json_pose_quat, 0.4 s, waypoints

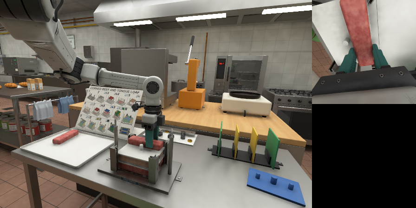R 696 -88 108, 0 0 -100, 100 5 0, 42. Base. Camera 159 -352 400, 88 41 -22, 43 -90 3
{"arm": {"position": [0.696, -0.088, 0.108], "rotation": [0.001, 0.690, 0.724, -0.002], "gripper": 0.042}, "base": [0.000, 0.000, 0.000]}

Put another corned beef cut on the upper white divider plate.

{"arm": {"position": [0.696, -0.087, 0.108], "gripper": 0.056}}
